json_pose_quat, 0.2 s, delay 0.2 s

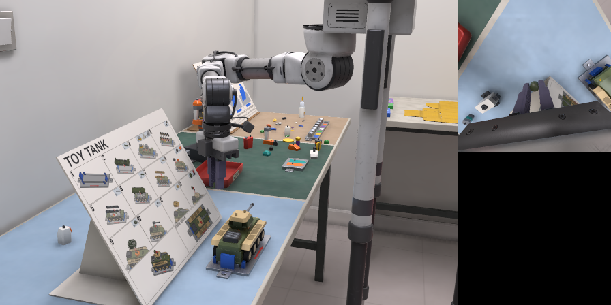R 456 226 80, 1 0 -100, -86 52 -1, 17. Base. Camera 5 1373 520, 33 -90 -28, -94 -34 1
{"arm": {"position": [0.456, 0.226, 0.080], "rotation": [0.002, -0.492, 0.871, -0.002], "gripper": 0.017}, "base": [0.000, 0.000, 0.000]}

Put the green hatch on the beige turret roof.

{"arm": {"position": [0.406, 0.306, 0.126], "rotation": [0.000, -0.492, 0.871, -0.004], "gripper": 0.014}}
